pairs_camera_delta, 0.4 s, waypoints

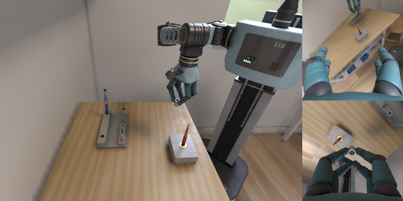R 106 -8 601, -8 82 56, -66 -47 59, 12, tips 19 -15 131, 19 13 131, -19 5 130, -19 -6 130. L 454 47 409, -85 33 42, 42 -5 90, 112, tips 19 66 131, 19 -66 131, -19 -66 131, -19 66 131. Base. Camera 551, 8 -82 -56

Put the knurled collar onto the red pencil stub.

R: position x=+49 y=+47 z=-14 rotation rx=+0.7 ry=-5.6 rz=-3.8 grip=-11 thumb thumb_x=+0 thumb_y=+5 thumb_z=-1 index index_x=+0 index_y=-8 index_z=-3 middle middle_x=+0 middle_y=-7 middle_z=-3 ring ring_x=+0 ring_y=+5 ring_z=-2 | L: position x=+0 y=+1 z=+0 rotation rx=+0.0 ry=+0.0 rz=+0.1 | base forward=+0 left=+0 turn_left=+0.0
